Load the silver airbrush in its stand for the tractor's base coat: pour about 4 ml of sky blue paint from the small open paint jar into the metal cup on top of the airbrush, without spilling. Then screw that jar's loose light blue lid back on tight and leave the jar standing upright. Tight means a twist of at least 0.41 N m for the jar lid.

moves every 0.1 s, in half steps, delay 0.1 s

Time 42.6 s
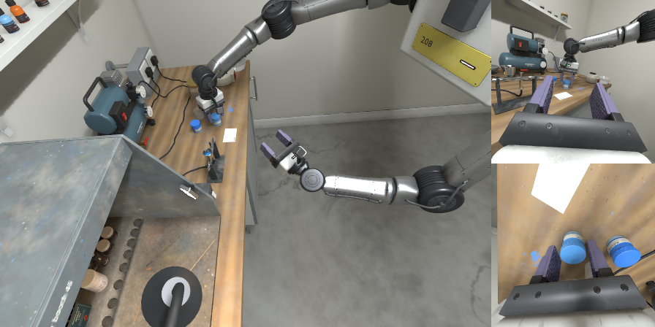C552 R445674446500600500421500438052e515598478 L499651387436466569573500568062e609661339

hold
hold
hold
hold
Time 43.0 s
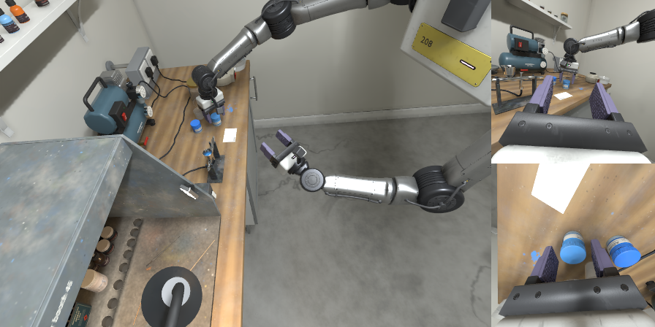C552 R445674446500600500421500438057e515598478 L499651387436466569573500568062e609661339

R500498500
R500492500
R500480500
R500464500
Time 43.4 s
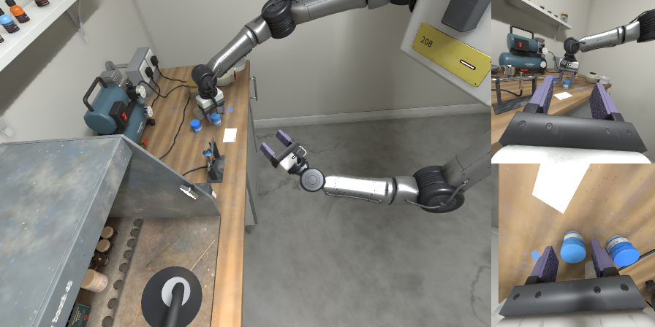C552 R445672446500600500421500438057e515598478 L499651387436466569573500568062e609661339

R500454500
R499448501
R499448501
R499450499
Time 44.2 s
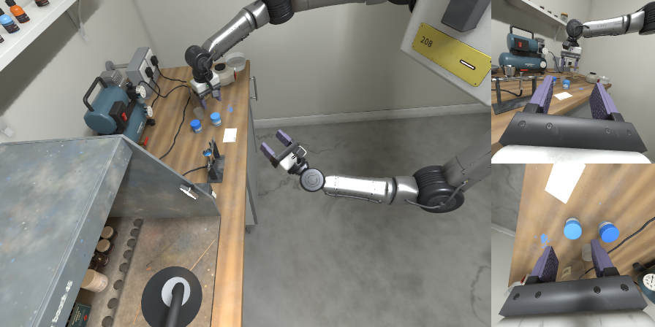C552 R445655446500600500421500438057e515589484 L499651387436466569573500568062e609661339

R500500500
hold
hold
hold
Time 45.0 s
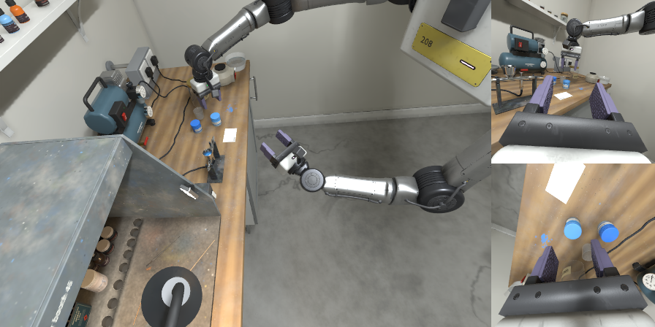C552 R445655446500600500421500438057e515589484 L499651387436466569573500568062e609661339

hold
hold
hold
hold
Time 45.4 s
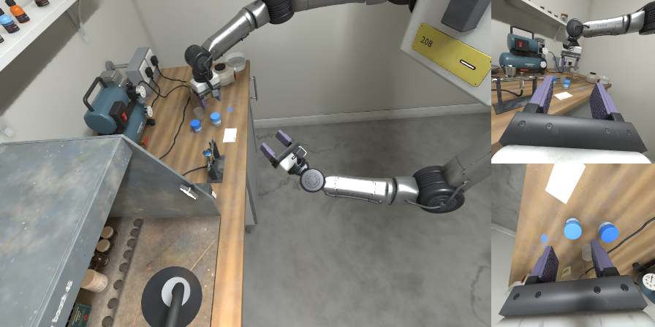C552 R445655446500600500421500438057e515589484 L499651387436466569573500568062e609661339

hold
hold
hold
hold
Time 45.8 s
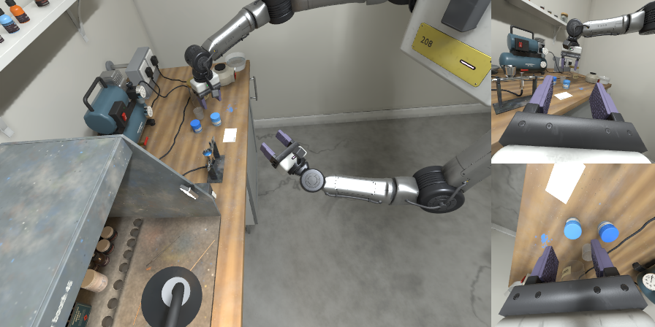C552 R445655446500600500421500438057e515589484 L499651387436466569573500568062e609661339

hold
hold
hold
hold
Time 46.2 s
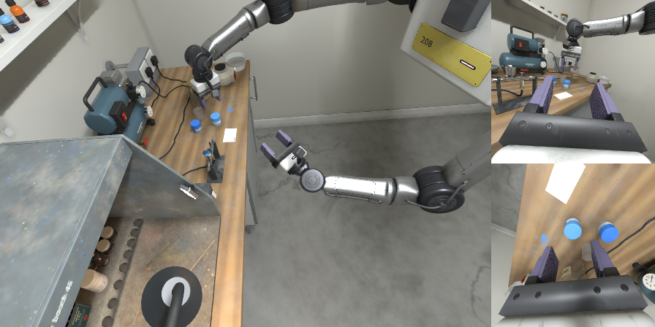C552 R445655446500600500421500438057e515589484 L499651387436466569573500568062e609661339

hold
hold
hold
hold
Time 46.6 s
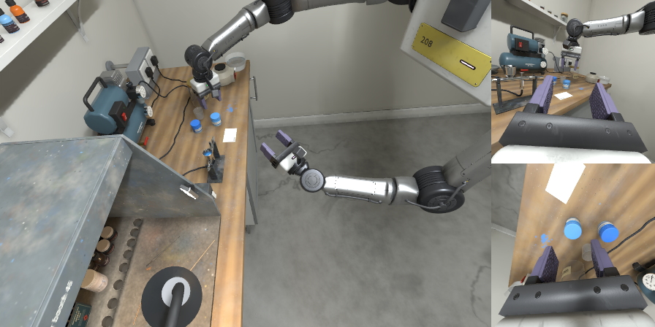C552 R445655446500600500421500438057e515589484 L499651387436466569573500568062e609661339

done
